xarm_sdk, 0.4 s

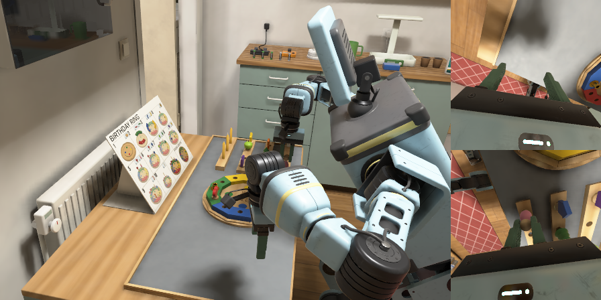R 360 -234 87, 0 1 -100, 100 1 0, 21. L 391 353 150, 0 1 -100, 26 -96 -1, 80. Base. Camera 330 1111 781, 18 -88 -45, -98 -21 3
right.set_servo_cartesian([360.1, -234.5, 86.6, 179.9, -0.4, 90.3])
right.set_gripper_position(160)
left.set_servo_cartesian([390.7, 353.3, 150.0, -179.6, 0.1, 15.4])
left.set_gripper_position(616)
base.move(0.0, 0.0, 0.0)

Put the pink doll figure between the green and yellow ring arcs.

right.set_servo_cartesian([414.0, -192.1, 135.0, 180.0, -0.3, 90.3])
right.set_gripper_position(3)
left.set_servo_cartesian([390.7, 353.4, 149.9, -179.6, 0.1, 15.3])
base.move(-0.1, 0.1, 0.0)
